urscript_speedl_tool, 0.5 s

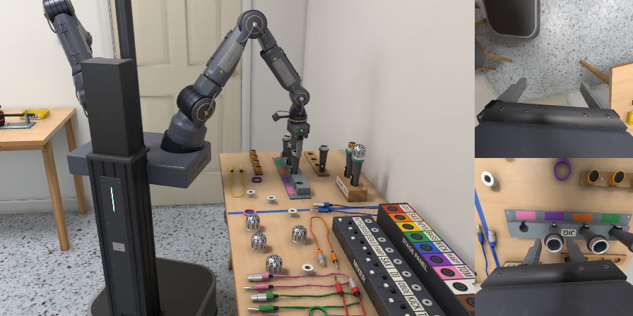R 230 606 1523, 0 100 0, -21 0 98, 50. L -681 447 1892, 0 100 0, -96 0 26, 110. Base. Camera 734, 0 38 92, 100 0 0

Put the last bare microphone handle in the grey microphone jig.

speedl(in_tool([-0.122, 0.043, -0.078, 0.00, 0.00, -0.83]), a=5) # right
rq_move(140) # right
speedl(in_tool([0.001, 0.001, 0.000, 0.00, 0.00, 0.00]), a=5) # left
rq_move(0) # left
set_base([0.000, 0.000, 0.000])
